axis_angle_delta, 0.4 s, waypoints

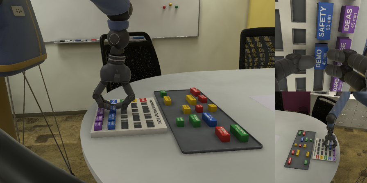R 563 -254 44, -14 4 -99, -98 -11 14, 17, tips 0 -21 158, 15 18 160, -15 18 160. Base. Camera 691 -1073 359, -4 96 -29, 100 3 -3

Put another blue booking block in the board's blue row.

position: -0.3 0.2 -0.7; rotation: -0.36 -0.93 0.00 6.3; gripper: 0.2; thumb: 0.0 0.3 -0.1; index: 0.0 -0.2 -0.1; middle: 0.0 -0.2 -0.1
